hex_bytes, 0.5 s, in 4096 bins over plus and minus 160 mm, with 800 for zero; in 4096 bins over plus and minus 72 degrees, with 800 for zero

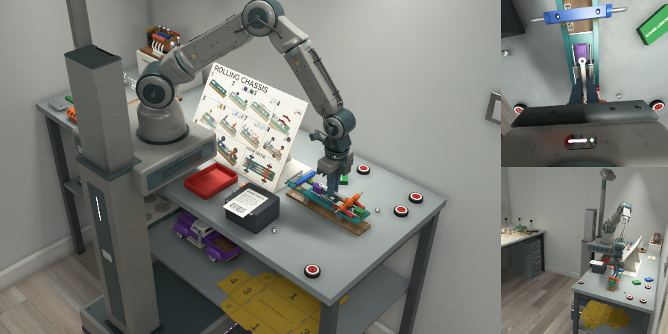R 242 1047 1402, 0 100 0, 70 0 71, 7. Base. Camera 1134, 0 57 82, 100 0 0

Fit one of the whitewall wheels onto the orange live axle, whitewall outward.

8018008008007FA7FFD15800800800
